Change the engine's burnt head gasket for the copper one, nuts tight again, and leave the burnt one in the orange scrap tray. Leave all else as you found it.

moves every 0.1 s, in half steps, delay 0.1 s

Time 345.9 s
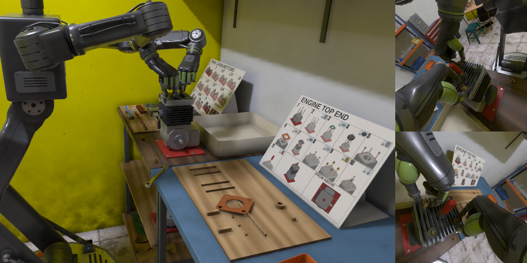C521 R479582559508600502588494454003t515533624i516559626m506543574r490540566l478539559e471515499 L491585582492600495527507596004t515466624i515438625m506457574r490460566l479461560e431542615

R496498501500484500500t500503499i500498499r500500499 L496498501500484500500
R496498499500466500500t500507498i501492497m500500498r500500498l501501499 L496498501501464498500t500496500
R499498497501440498500t501510496i502486495m500500497r500500497l501501497 L496498501501438498500t500499500i500502500e451520576
R499498497501418498500t501510496m500500497r500500497 L494498500500416500500t501495498i501507498m500500498r500500499l500500499
R499496497500410500500t501511497i502487496m500500497r500500497l501500497e509494405 L494496498498406499500t501491497i502512497m500500497r500500497l501500497
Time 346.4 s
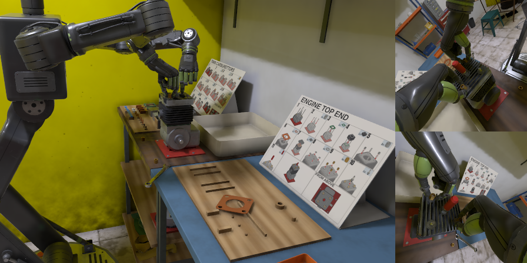C521 R479583559507600505600493495001t515535624i516558625m506543572r490540564l479540557e473513488 L491585582496600494483505598001t515463624i515437625m506457574r490460566l478461560e421546630

R499496497502408501500t501511497m500500497r500500497 L494496498498404499500t502489496i502512496m500500497
R499496497503414499500m500500497r500500497l500500498e500508406 L494496498498410499500t502488496m500500497r500500497l501499497e448484555
R499498497503422499500t501512496m500500497r500500497l500500498 L495496496498420499500i501511497m500500497r500500497l501500497
R499498497503426497500 L493496495498424499500t504489496i501510497m500500497l500500498
R499498497506426496500m500500497r500501497l500501498e491510437 L496498494501424498500m500500497r500500497l500500498e492514505
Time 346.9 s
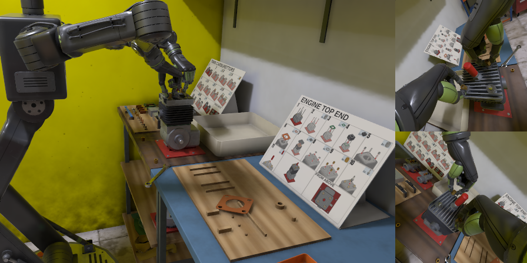C521 R479582559502599510573492568001t515535624i516558625m507544568r490540559l479540554e473515464 L490584582502600492417506555000t513462624i516439625m506456569r490460561l479461555e408543644

R497500497508428495500 L496498494501426498500e504548489
R499498497508440496500m500500497l500501498e488484474 L498496495498436499500m500500497r500499497l500499498e513548481
R499498497505452498500 L499496496500450500500
R498498499505458498500m500501498r500501499l500501499 L498496495502458501500t505488496m500500497l500499498
R500498500507462498500e503514492 L499496496500460500500m500500497r499499498
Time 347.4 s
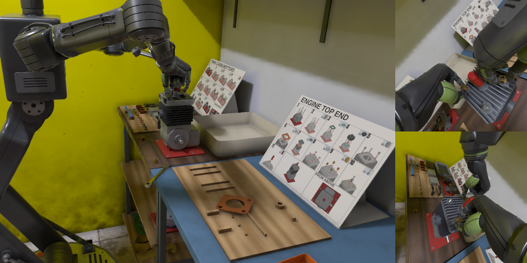C521 R479582559498599516528485595001t515535624i516558626m507544564r490541557l478541551e470512456 L490584582507600494400507503000t514462623i516440625m506456565r490459558l479459552e410551641

R500498500505460498500e511556483 L499496496501458498500
R500498500503456497500m500500499r499501499e516590487 L499496496503454499500
R500498500503454499500 L500496494502452501500m500499499r500498499l500499499
R498498499502468501500 L501496496500468500500
hold
